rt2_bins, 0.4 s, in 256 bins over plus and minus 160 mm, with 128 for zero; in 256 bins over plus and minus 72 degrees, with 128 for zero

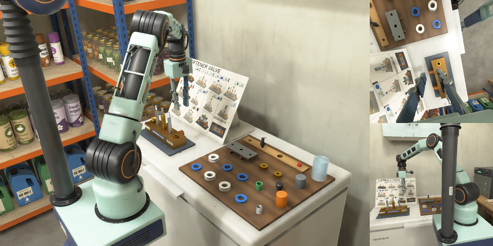R 482 351 201, 1 0 -100, -100 0 -1, 34. Base. Camera -235 -722 784, 50 73 -46, 81 -59 -7

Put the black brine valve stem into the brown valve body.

0 157 57 121 128 128 128 192 128 128 128
